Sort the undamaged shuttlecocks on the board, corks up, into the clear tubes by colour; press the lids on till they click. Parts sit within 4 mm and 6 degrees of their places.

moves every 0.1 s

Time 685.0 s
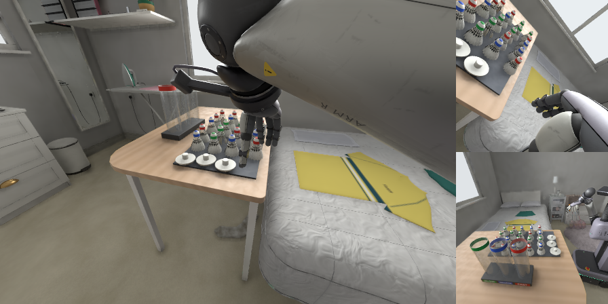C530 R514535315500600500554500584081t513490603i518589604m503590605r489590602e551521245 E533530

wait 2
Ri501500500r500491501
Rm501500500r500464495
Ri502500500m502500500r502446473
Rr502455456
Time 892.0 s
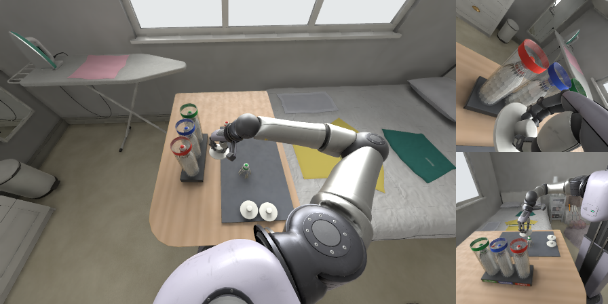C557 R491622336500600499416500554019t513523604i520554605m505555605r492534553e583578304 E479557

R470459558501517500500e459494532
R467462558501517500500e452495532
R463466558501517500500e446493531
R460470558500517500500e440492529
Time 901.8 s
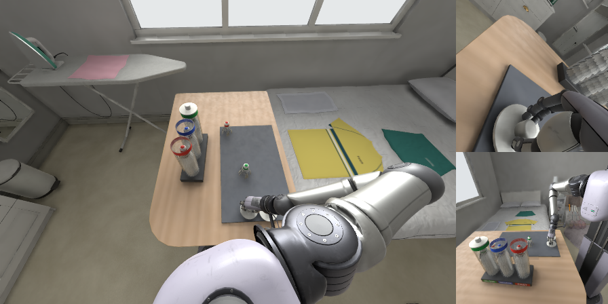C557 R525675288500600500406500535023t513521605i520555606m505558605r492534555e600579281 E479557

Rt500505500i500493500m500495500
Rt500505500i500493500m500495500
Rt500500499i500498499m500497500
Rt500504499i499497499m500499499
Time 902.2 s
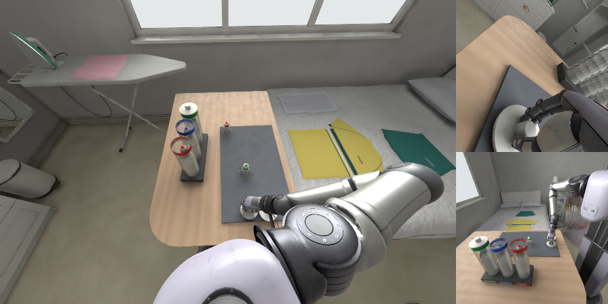C557 R525675288500600500406500535019t513521605i520551606m505554606r492534555e600579282 E479557

R499499501r500500499
R498492507r500500498
R495482515500501499500
R492469527500504500500
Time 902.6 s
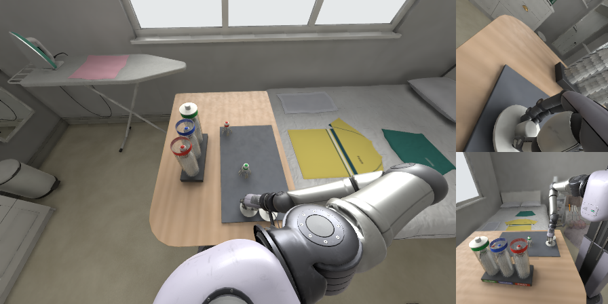C557 R524672290500600500406500535019t512522605i520552606m505555605r492534553e600578281 E479557

R490459536500506500500
R488452543500508500500
R487449546500509500500
R485448547499509500500
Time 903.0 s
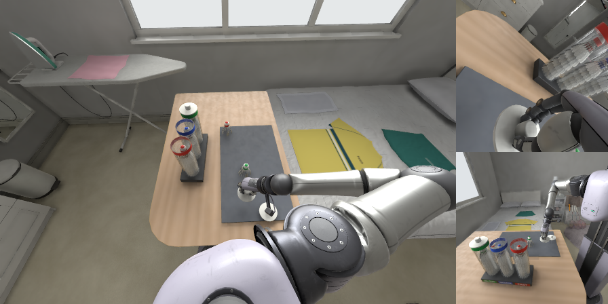C557 R521658304500600501410500543019t512522605i520552606m505555605r492534553e602575277 E479557

R483448548499509500500
R481448549499509500500
R480449549500509500500
R477449549500510500500
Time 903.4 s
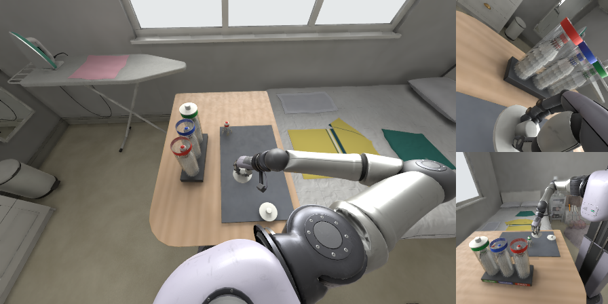C557 R515642320501600500414501552019t512522605i520552606m505555605r492534553e601574281 E479557

R475450549500510501500
R472451548500510501500
R469452547500510500500
R465454546500510500500
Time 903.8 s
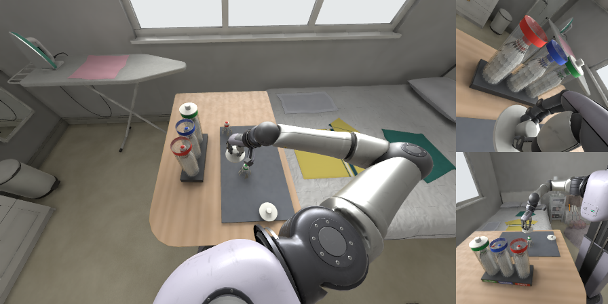C557 R507627335500600500421500561019t512522605i520552606m505555605r492534553e595573291 E479557

R461455545500510500500
R457457543501510500500
R452460540501510500500
R447464536501510500500
